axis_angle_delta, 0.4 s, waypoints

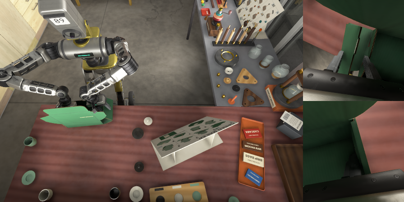R 422 -158 21, 45 -11 -89, -4 -99 10, 0. L 404 93 75, 5 25 -97, 3 -97 -25, 54. Base. Camera 865 390 1014, -46 2 -89, 8 100 -3

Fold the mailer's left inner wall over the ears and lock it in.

right position: 0.1 -0.2 -1.2; rotation: 0.50 -0.84 -0.21 1.3
left position: 0.4 -4.1 1.8; rotation: -0.80 -0.59 -0.11 9.9; gripper: 7.6
base: 0.0 0.0 0.0
